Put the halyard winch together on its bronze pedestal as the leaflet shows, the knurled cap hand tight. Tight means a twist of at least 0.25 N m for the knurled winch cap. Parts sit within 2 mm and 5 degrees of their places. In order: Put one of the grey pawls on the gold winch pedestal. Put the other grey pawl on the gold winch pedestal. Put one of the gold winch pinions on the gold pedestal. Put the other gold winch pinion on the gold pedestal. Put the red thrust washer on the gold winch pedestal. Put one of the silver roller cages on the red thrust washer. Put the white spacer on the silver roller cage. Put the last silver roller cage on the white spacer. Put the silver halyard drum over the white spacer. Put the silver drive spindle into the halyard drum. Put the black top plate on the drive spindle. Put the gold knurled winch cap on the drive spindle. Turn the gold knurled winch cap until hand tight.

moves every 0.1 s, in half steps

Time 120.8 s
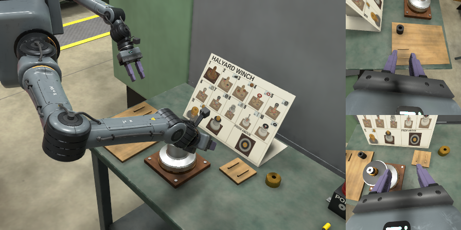C536 R539717506540567562584499446068e448646427 L474726619539570441417500445034e389660705

R580496450504538496500
R581504458504538496500
R582514470504538496500e533504516
R584522482502538496500e544504525
R586532496502538494500
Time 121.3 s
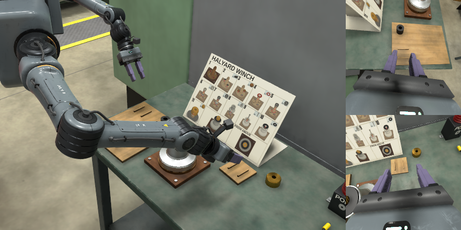C536 R562720497562564545559499420068e455647430 L474726619539570441417500445034e389660705

R588542506502538494500
R587552518502536494500
R586556528502536494500
R586560532502538496500
R586562532500536496500e573544595
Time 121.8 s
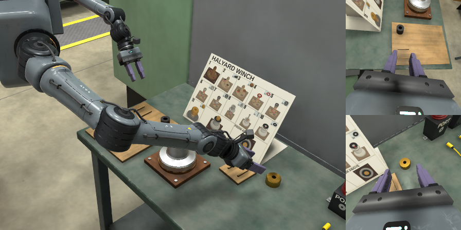C536 R586735502577560523528500404068e474656447 L474726619539570441417500445034e389660705

R582562532500534494500
R576558530500532494500
R553554520500522496500
R529544512500510498500
R512526503 L498500498
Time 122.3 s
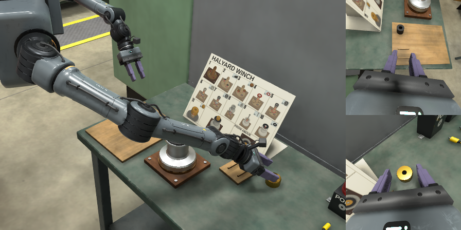C536 R601749507582557507509500400068e486669471 L474726619539570441417500445034e389660705

hold
hold
hold
hold
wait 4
R506520500
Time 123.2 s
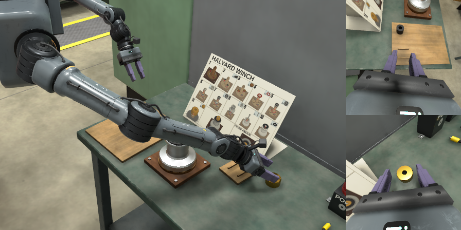C536 R601750507582557507509500400068e486670472 L474726619539570441417500445034e389660705

R514538501498500502500
R514542503
R514534503
R508520499
R502506498
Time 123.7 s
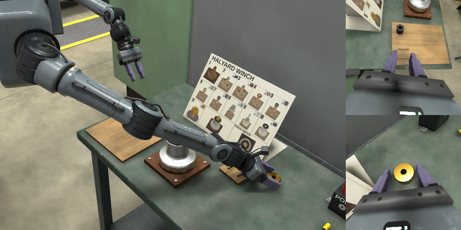C536 R604758507581558507509499400068e487676483 L474726619539570441417500445034e389660705

hold
R500500498500502500460
R500500500500502500460
R500500502500500500460
hold
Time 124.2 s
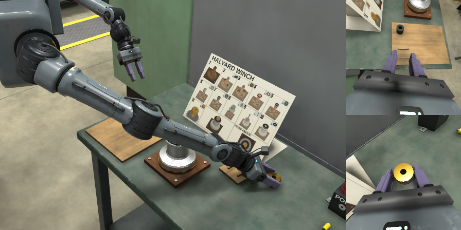C536 R604758507581558506508499400054e487677483 L474726619539570441417500445034e389660705

R500500500500500500460
R500500500500500500490
R500500500500500500490
R500500500500500500490
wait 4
R496478500500498500500
R488456503500494500500
R469442508500482498500
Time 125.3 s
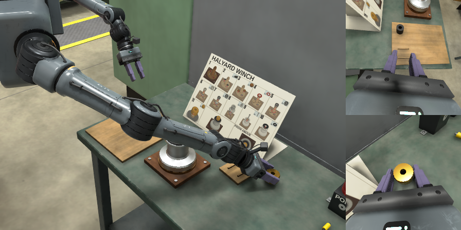C536 R603754508581558508510499401054e487673477 L474726619539570441417500445034e389660705

R445440516500470500500
R428444519500466500500
R426448521502464500500
R428450523502462500500
R428448523502462498500e464460437
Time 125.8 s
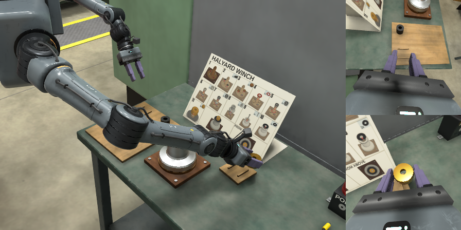C536 R582739513574558535543499410054e478660454 L474726619539570441417500445034e389660705

R426450521502462498500e466460445
R424450521500464500500
R424450521500464500500
R424448523502462500500
R424448521502462500500
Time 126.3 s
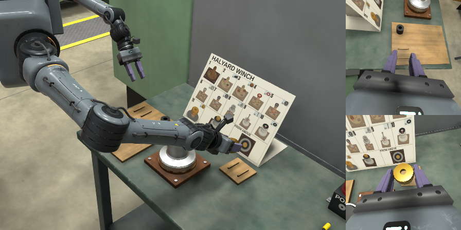C536 R561726519557558558571500430054e468651440 L474726619539570441417500445034e389660705

R424448521502462498500
R422450521500464498500
R422452519500464500500
R422458519502462500500
R422468519502462500500
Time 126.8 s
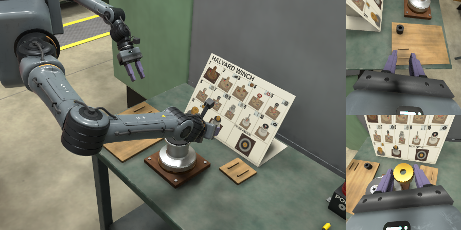C536 R540714524534558574591499458054e458646432 L474726619539570441417500445034e389660705

R420478518500462500500
R423486517500464500500
R423492515502464500500
R427498513502466500500
R447508510502474500500
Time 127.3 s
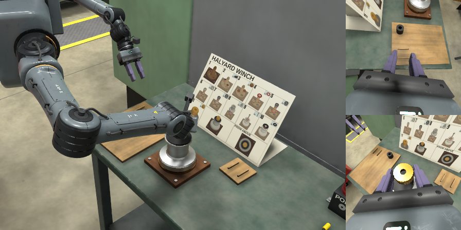C536 R519712528509558581599499489054e453646429 L474726619539570441417500445034e389660705

R469518508500484500500
R486514503500492500500
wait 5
R500498500
hold
hold
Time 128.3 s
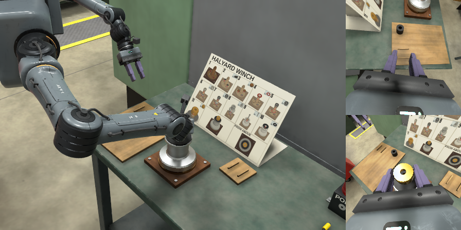C536 R516715529505558582600499494054e454646430 L474726619539570441417500445034e389660705

R500510500
R500520502
R500522502
R500518500
R500516498
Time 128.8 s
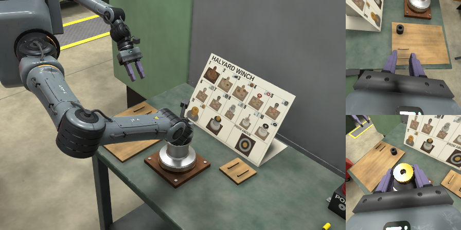C536 R516720529505558582600499494054e455647431 L474726619539570441417500445034e389660705

R500514498
hold
R500500500
hold
hold
R500500500500500500510
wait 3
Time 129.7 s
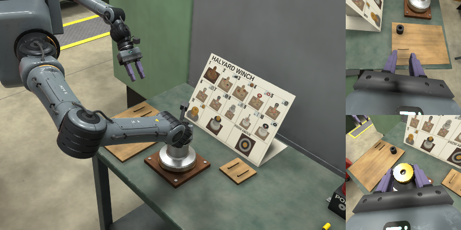C536 R516722529505558582600499494054e456648431 L474726619539570441417500445034e389660705

hold
hold
R500502500496500500500
R500502500488500501500
R502502502480500503500e519486509
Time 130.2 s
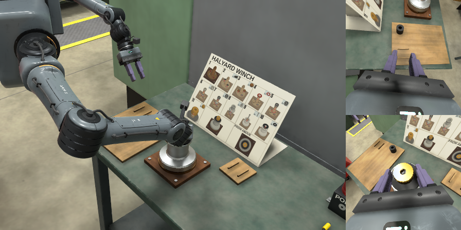C536 R516722529505561579600499494064e457647431 L474726619539570441417500445034e389660705

R502504502472500502500
R500504500466500502500
R498504498464500501500
R500504498462500501500
R500504498462500501500
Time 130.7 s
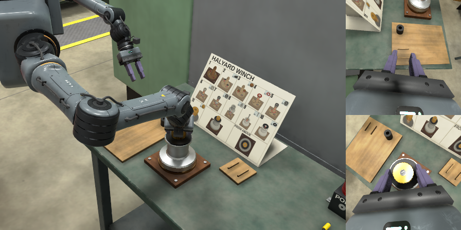C536 R516723529504582556600500494064e465642437 L474726619539570441417500445034e389661705

R500504500464500501500
R500504498464500503500
R500504498464500503500e550470556
R500504498464500501500
R502506496464500501500
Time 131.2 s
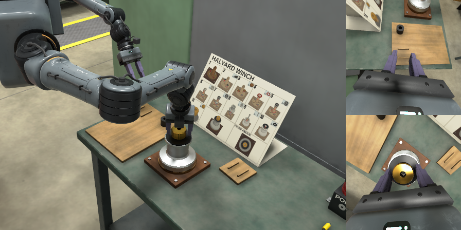C536 R516724529502596529600500494064e478636451 L474726619539570441417500445034e389661705

R500506496464500501500
R500502498468500502500
R500502500478500500500e526476554
R500502500486480499500e515468539
R500500498494444500500
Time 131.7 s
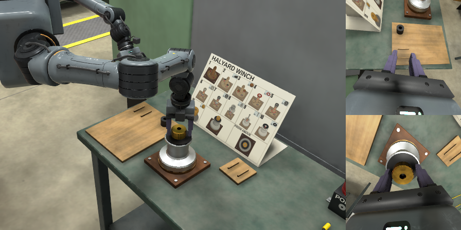C536 R517725528500600501600500500064e487629466 L474726619539570441417500445034e389660705

R498500498498422500500
R498500500500414500500
R500500502500414500500e499482508
R502498500500414500500
R500498500500432500500e500500500
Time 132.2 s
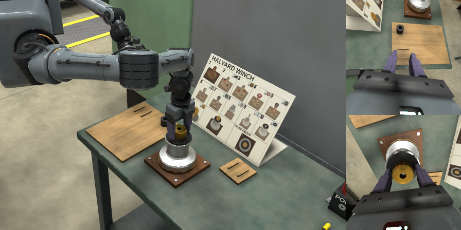C536 R517725528500600500570500572064e487625468 L474726619539570441417500445034e389661705

R500500500500468500500
hold
hold
R500500500500502500460
R500500500500500500460
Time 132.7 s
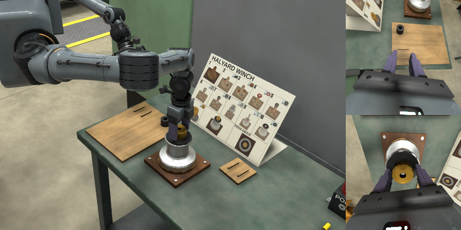C536 R517725528500600500559500581064e487626467 L474726619539570441417500445034e389660705

R500500500500500500460
hold
R500500502500500500490
R500500502500500500490
R500500502500524500490
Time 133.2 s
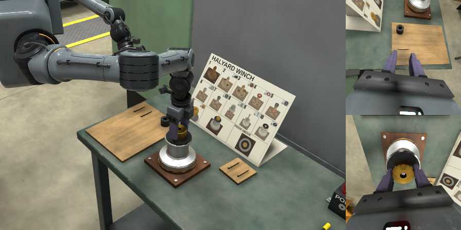C536 R516725527500600500561500579054e487626467 L474726619539570441417500445034e389660705

R500502502500568500500
R500502502502598500500
R500502502502606500500
R502502502500608500500e500508496
R502502502500608500500
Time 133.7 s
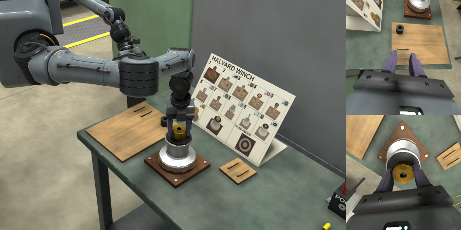C536 R516725527500600500600500499054e487629466 L474726618539570441417500445034e389660705

R502502502500608500500
R502502502500608500500e500496500
R504502502500606500500
R504502502500606500500
R504502502500608498500e500504498
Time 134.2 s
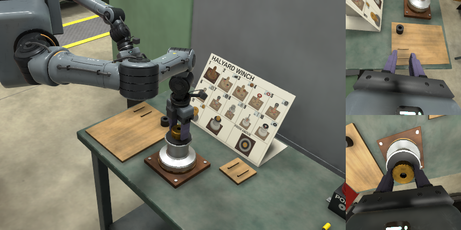C536 R516725528500600500552500414054e487631466 L474726619539570441417500445034e389660705

R504502502500608498500e500486504
R504500502500608498500
R504500500500608498500
R504500500500608498500e500496502
R504500500500608500500
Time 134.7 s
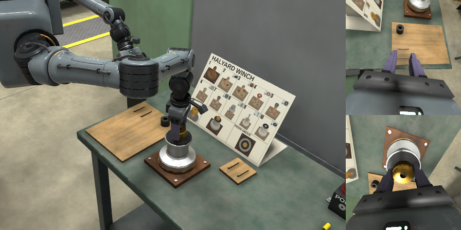C536 R516725528500600500454500411054e487630466 L474726619539570441417500445034e389661705

R504500500500608500500e502502504
R504500500500608500500e500498500
R504500498500608500500e500494502
R504500498498608500500
R502500498498608500500e502506502
